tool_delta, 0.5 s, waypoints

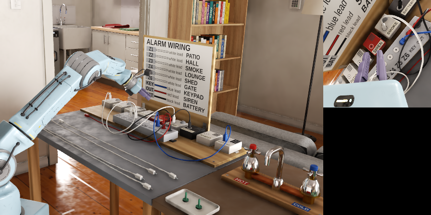R -44 409 1575, 74 65 15, 5 17 -98, 17. Base. Camera 1344, 1 28 96, 100 -4 0

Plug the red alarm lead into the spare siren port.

R423449436499452543500 B500500500
